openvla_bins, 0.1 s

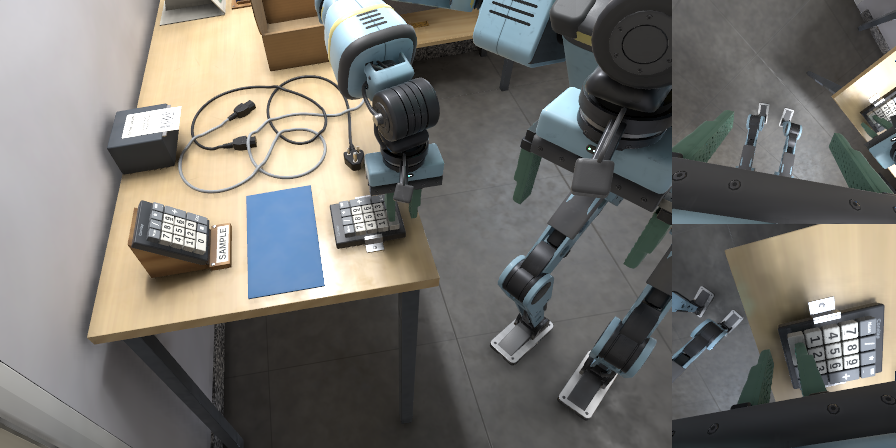R 111 -22 814, 8 64 77, -99 15 -2, 26. L 239 -4 482, 10 63 77, -68 -52 52, 110. Base. Camera 663, -10 -63 -77

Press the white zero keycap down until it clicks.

125 120 120 128 128 128 153 128 128 128 128 128 128 255 128 128 128
